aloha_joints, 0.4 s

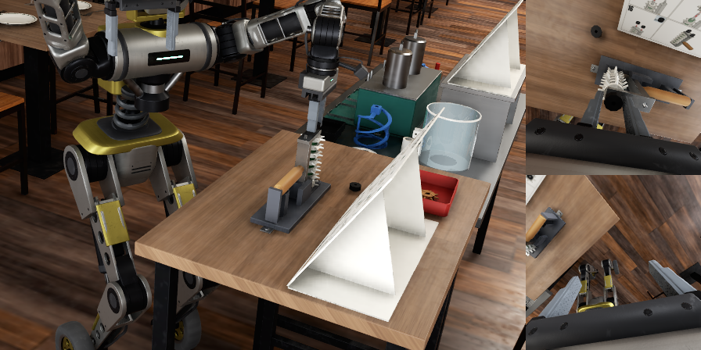R joints 152 25 -137 59 -39 110 -161, 445 -260 365, 0 0 -100, 0 -100 0, 110. L joints 122 26 -111 75 -61 92 76, 506 146 170, 0 0 -100, 53 -85 0, 33. Torso joints 319. Base. Camera 1616 -908 741, -70 58 -42, 60 79 10
[2.121, 0.451, -1.938, 1.316, -1.072, 1.599, 1.334, 0.30, 2.659, 0.439, -2.386, 1.029, -0.683, 1.923, -2.801, 1.00, 0.319, 0.000, 0.000, 0.000]

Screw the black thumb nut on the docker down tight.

[2.194, 0.420, -2.065, 1.313, -0.977, 1.537, 2.161, 0.30, 2.659, 0.439, -2.386, 1.029, -0.683, 1.923, -2.801, 1.00, 0.319, 0.000, 0.000, 0.000]
